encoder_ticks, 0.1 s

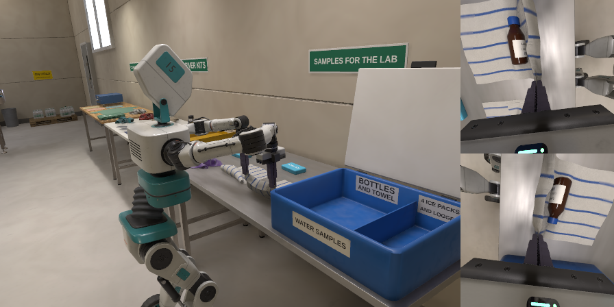R joints 116 57 -114 106 -79 83 -45, 451 -293 113, 4 0 -100, 100 1 4, 3. L joints 89 -1 -79 77 -95 100 -13, 452 -67 115, 3 0 -100, -100 -1 -3, 2. Torso joints 300. Base. Camera -414 -1424 687, 48 83 -28, 85 -52 -7
3365,2701,749,3257,1150,2990,1533,3,3059,2037,1146,2922,962,3184,1905,2,300,0,0,2048

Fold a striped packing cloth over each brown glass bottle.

3351,2672,757,3201,1154,2989,1506,0,3068,2025,1142,2868,953,3175,1868,0,300,0,0,2048
